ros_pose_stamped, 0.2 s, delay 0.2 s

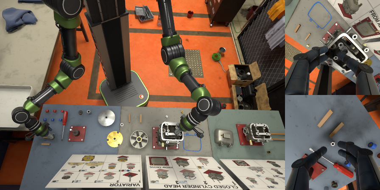R 323 -618 51, 0 0 -100, -94 -33 0, 25, tips 0 -22 145, 12 20 147, -12 20 147. L 693 43 251, 0 0 -100, 14 -99 0, 22, tips 0 20 145, 12 -19 147, -12 -19 146. Base. Camera 740 -253 1080, -34 23 -91, 48 88 4
right_pose: {position: {x: 0.3232, y: -0.6179, z: 0.0505}, orientation: {x: -0.815, y: 0.579, z: 0.000, w: 0.001}}
right_gripper: {position: 0.0252}
right_thumb: {thumb_x: 0.0000, thumb_y: -0.0218, thumb_z: 0.1455}
right_index: {index_x: 0.0115, index_y: 0.0205, index_z: 0.1466}
right_middle: {middle_x: -0.0115, middle_y: 0.0204, middle_z: 0.1467}
left_pose: {position: {x: 0.6932, y: 0.0428, z: 0.2515}, orientation: {x: -0.998, y: -0.069, z: 0.001, w: 0.000}}
left_gripper: {position: 0.0222}
left_thumb: {thumb_x: 0.0000, thumb_y: 0.0204, thumb_z: 0.1449}
left_index: {index_x: 0.0115, index_y: -0.0186, index_z: 0.1467}
left_middle: {middle_x: -0.0115, middle_y: -0.0193, middle_z: 0.1463}
base: {forward: 0.0000, left: 0.0000, turn_left: 0.000}

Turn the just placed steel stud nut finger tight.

right_pose: {position: {x: 0.3243, y: -0.6177, z: 0.0503}, orientation: {x: -0.815, y: 0.579, z: -0.001, w: 0.001}}
right_gripper: {position: 0.0262}
right_thumb: {thumb_x: 0.0000, thumb_y: -0.0220, thumb_z: 0.1461}
right_index: {index_x: 0.0115, index_y: 0.0208, index_z: 0.1467}
right_middle: {middle_x: -0.0115, middle_y: 0.0208, middle_z: 0.1468}
left_pose: {position: {x: 0.7121, y: 0.0456, z: 0.2516}, orientation: {x: -0.997, y: -0.073, z: -0.003, w: 0.001}}
left_gripper: {position: 0.0204}
left_thumb: {thumb_x: 0.0000, thumb_y: 0.0187, thumb_z: 0.1453}
left_index: {index_x: 0.0115, index_y: -0.0188, index_z: 0.1466}
left_middle: {middle_x: -0.0115, middle_y: -0.0195, middle_z: 0.1463}
base: {forward: 0.0000, left: 0.0001, turn_left: 0.000}
